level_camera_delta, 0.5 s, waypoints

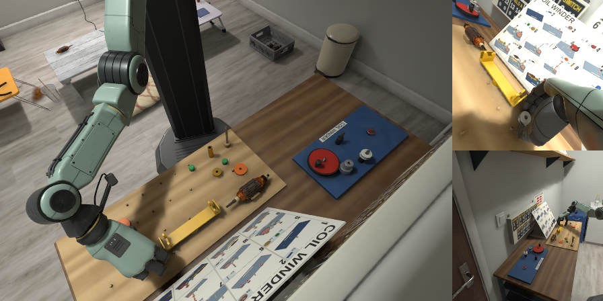R -222 644 112, 0 100 0, 85 0 -53, 36, tips 20 28 149, 31 83 150, 8 84 150, -13 49 79. Base. Camera 673, -4 84 54, 100 5 0

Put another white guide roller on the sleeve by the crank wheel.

R500500500500500500488t500507500i500495500m501493500r500500500 B500500500
